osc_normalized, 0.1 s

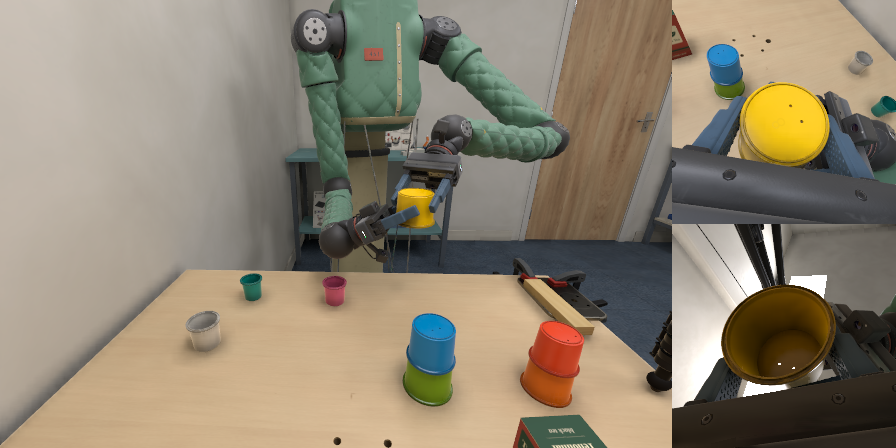R 730 -155 237, 53 68 51, -79 62 1, 73. L 733 -161 247, 49 -66 -57, -80 -60 -1, 72. Camera 1274 -456 426, -91 22 -35, 24 97 -2

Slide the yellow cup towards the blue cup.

[0.003, -0.003, -0.003, 0.000, 0.000, 0.000, -0.84, 0.000, 0.000, 0.000, 0.000, 0.000, 0.000, -0.26]
